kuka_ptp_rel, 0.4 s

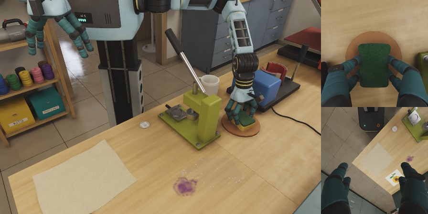R joints 120 -1 -97 61 120 -98 -28, 472 52 388, 0 0 -100, 0 100 0, 112, tips 19 -66 131, 19 66 131, -19 66 131, -19 -66 131. L joints 93 118 -122 106 -105 53 -62, 252 585 33, 14 10 -99, 57 -82 0, 48, tips 19 31 132, 19 -32 132, -19 -33 131, -19 33 132. Torso joints 791. Camera 971 366 620, -78 -11 -62, -13 99 -1

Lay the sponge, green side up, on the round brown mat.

L: GRIP(76.6)
L: SET_thumb({thumb_x 0.0, thumb_y 20.7, thumb_z 0.3})
L: SET_index({index_x 0.0, index_y -22.4, index_z 1.2})
L: SET_middle({middle_x 0.0, middle_y -22.1, middle_z 1.2})
L: SET_ring({ring_x 0.0, ring_y 21.0, ring_z 0.5})
